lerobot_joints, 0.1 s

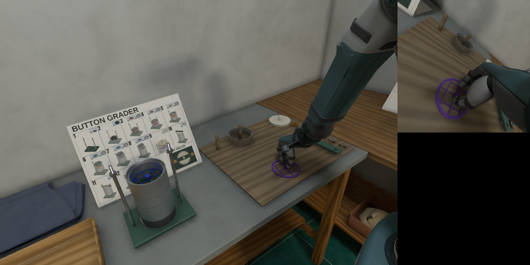R joints 38 25 134 -15 0, 429 -266 44, 0 0 -100, 79 -61 0, 27, tips 15 26 124, 21 68 125, 4 67 125. Torso joints 592. Base. Camera 177 376 586, 63 -58 -51, -72 -68 -11
{"j1.pos": 37.6, "j2.pos": 24.7, "j3.pos": 133.6, "j4.pos": -15.1, "j5.pos": -0.2, "grip.pos": 28, "thumb_x.pos": 15.3, "thumb_y.pos": 26.0, "thumb_z.pos": 124.2, "index_x.pos": 21.2, "index_y.pos": 67.7, "index_z.pos": 125.1, "middle_x.pos": 4.4, "middle_y.pos": 67.5, "middle_z.pos": 125.1, "t1.pos": 591.8, "forward.pos": 0.0, "left.pos": 0.0, "turn_left.pos": 0.0}

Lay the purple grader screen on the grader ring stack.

{"j1.pos": 37.6, "j2.pos": 26.9, "j3.pos": 133.5, "j4.pos": -17.3, "j5.pos": -0.2, "grip.pos": 22, "thumb_x.pos": 15.3, "thumb_y.pos": 29.4, "thumb_z.pos": 124.2, "index_x.pos": 21.2, "index_y.pos": 65.5, "index_z.pos": 125.1, "middle_x.pos": 4.4, "middle_y.pos": 65.3, "middle_z.pos": 125.0, "t1.pos": 591.9, "forward.pos": 0.0, "left.pos": 0.0, "turn_left.pos": 0.0}
